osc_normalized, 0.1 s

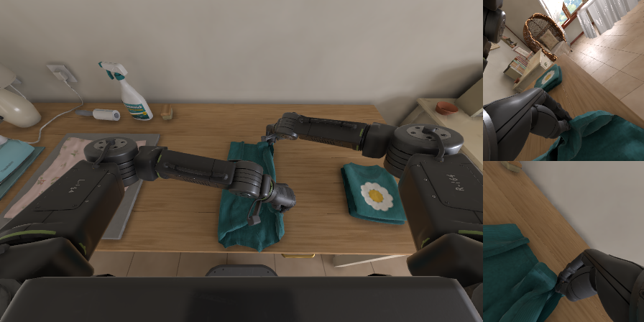R 619 -121 850, 0 0 -100, 98 19 0, 0, tips 12 35 104, 18 43 105, 3 41 105, -11 38 102, -24 40 92. L 313 -118 892, 1 -5 -100, -8 100 -5, 0, tips 10 -37 103, 19 -41 105, 3 -43 107, -11 -38 103, -23 -40 91. Base. Head 0 54. Camera 127 -1 1403, 58 0 -82, 0 -100 0

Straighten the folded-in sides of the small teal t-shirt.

[0.002, 0.008, 0.003, 0.001, 0.002, -0.007, 1.00, 0.000, 0.000, 0.000, 0.000, 0.000, 0.000, 0.000, 0.000, 0.000, 0.000, 0.000, 0.000, 0.000, 0.000, 0.000, -0.003, 0.033, 0.000, -0.014, 0.000, 0.013, 1.00, 0.000, 0.000, 0.000, 0.000, 0.000, 0.000, 0.000, 0.000, 0.000, 0.000, 0.000, 0.000, 0.000, 0.000, 0.000, 0.000, 0.000, 0.000, 0.000, 0.000]
